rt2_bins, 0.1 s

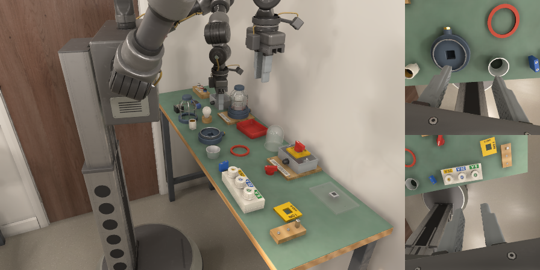R 422 -309 1303, 0 0 -100, 28 -96 0, 24. L 380 76 1053, 0 0 -100, -5 -100 0, 58. Base. Camera 159 -1084 1585, 11 86 -50, 99 -14 -2

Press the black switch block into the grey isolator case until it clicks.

0 128 128 128 128 128 128 199 128 128 128 128 128 128 120 128 128 140
